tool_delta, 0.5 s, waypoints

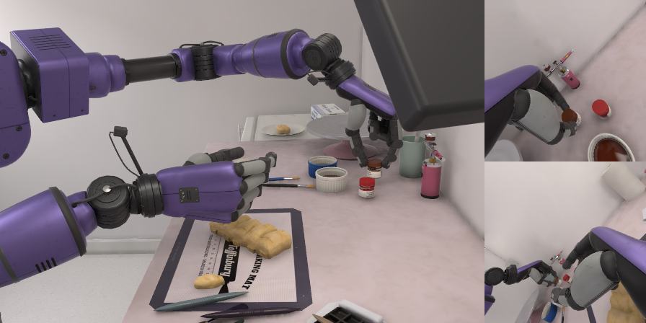R 4 329 997, 56 0 83, 83 0 -56, 37, tips 26 38 218, 27 126 219, 11 76 130, -17 70 115, -38 68 104. L 349 430 1212, 0 100 -1, -94 1 33, 16, tips 26 -53 217, 27 -111 219, 12 -78 110, -17 -73 99, -38 -73 89. Camera 506, -2 32 95, 100 6 0

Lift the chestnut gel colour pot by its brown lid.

R501499500500500500501t500500501i501500500m500500500r500500500l501500499 L565562420499498500485t502476493i503523493m499499499r499497499l501500499
